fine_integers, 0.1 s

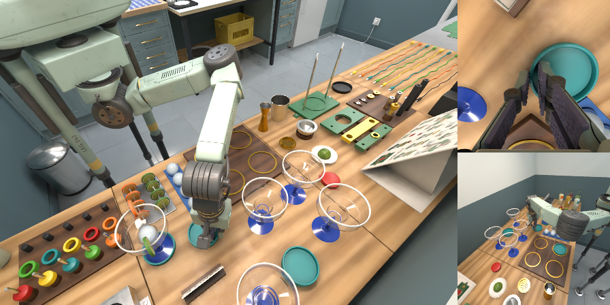R 682 -51 33, 0 0 -100, -87 -49 0, 11. Base. Camera 872 -185 605, -46 49 -74, 76 64 -5
68180,-5073,3310,27139,-15794,-20,1090,0,0,0

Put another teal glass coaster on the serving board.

67778,-3874,6510,27543,-15078,-19,819,-12,23,0
